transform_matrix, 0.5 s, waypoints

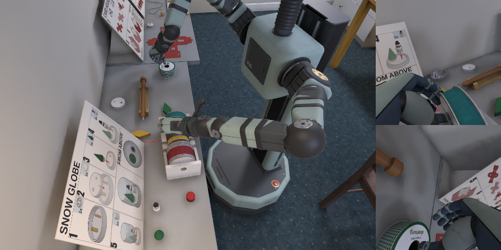R 412 -366 72, -32 -15 -94, 60 -80 -7, 39, tips 12 13 105, 18 65 106, 3 65 105, -10 65 102. L 501 54 109, -7 -64 -77, -96 26 -13, 24, tips 12 -20 104, 18 -58 106, 3 -56 105, -10 -51 102. Base. Camera 653 647 839, -23 -59 -77, -93 36 0
right matrix: 0.737 0.597 -0.318 0.412 0.581 -0.799 -0.153 -0.366 -0.345 -0.073 -0.936 0.072; gripper: 0.039; thumb: 0.012 0.013 0.105; index: 0.018 0.065 0.106; middle: 0.003 0.065 0.105; ring: -0.010 0.065 0.102
left matrix: -0.287 -0.955 -0.071 0.501 -0.725 0.265 -0.636 0.054 0.627 -0.131 -0.768 0.109; gripper: 0.024; thumb: 0.012 -0.020 0.104; index: 0.018 -0.058 0.106; middle: 0.003 -0.056 0.105; ring: -0.010 -0.051 0.102
base: 0.000 0.000 0.000

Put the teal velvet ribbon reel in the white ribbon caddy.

right matrix: 0.737 0.597 -0.318 0.412 0.582 -0.799 -0.152 -0.366 -0.345 -0.073 -0.936 0.072; thumb: 0.013 0.013 0.105; ring: -0.010 0.066 0.102
left matrix: -0.285 -0.956 -0.071 0.501 -0.724 0.264 -0.637 0.054 0.628 -0.130 -0.767 0.106; gripper: 0.009; thumb: 0.014 -0.027 0.103; index: 0.018 -0.051 0.104; middle: 0.003 -0.054 0.104
base: 0.000 0.000 -0.001
